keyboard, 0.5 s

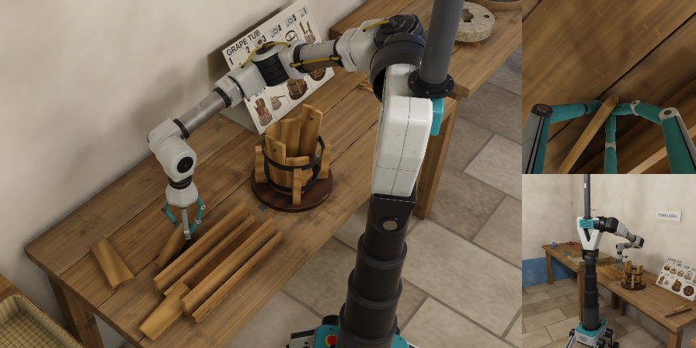R -208 1432 1192, 0 100 0, 93 0 -37, 9, tips 0 -15 199, 6 7 197, -6 6 197. Base. Camera 1459, 0 71 70, 100 0 0

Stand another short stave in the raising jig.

> a2 r20 s5 thumb 0 -9 3 index 9 5 3 middle -10 5 5
